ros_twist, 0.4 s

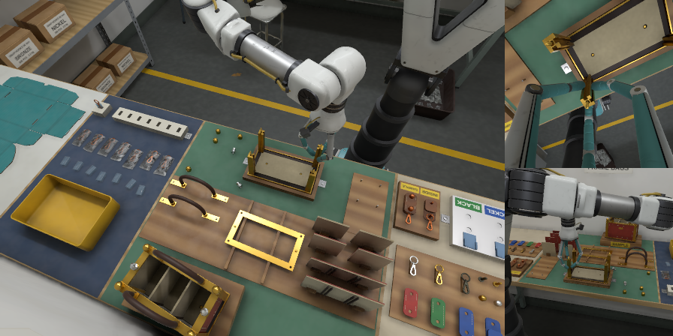R 308 -153 79, -1 2 -100, -76 -65 -1, 13, tips 0 -14 199, 9 6 198, -12 7 199. Base. Camera 773 -84 740, -44 -28 -86, -49 87 -4

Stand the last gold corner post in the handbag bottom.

twist: {linear: {x: -0.001, y: 0.001, z: -0.006}, angular: {x: 0.00, y: 0.00, z: 0.00}}
gripper: {position: 0.000}
thumb: {thumb_x: 0.003, thumb_y: -0.007, thumb_z: 0.002}
index: {index_x: 0.004, index_y: 0.003, index_z: 0.002}
middle: {middle_x: -0.005, middle_y: 0.003, middle_z: 0.003}
cmd_vel: {linear: {x: 0.000, y: 0.000}, angular: {z: 0.000}}
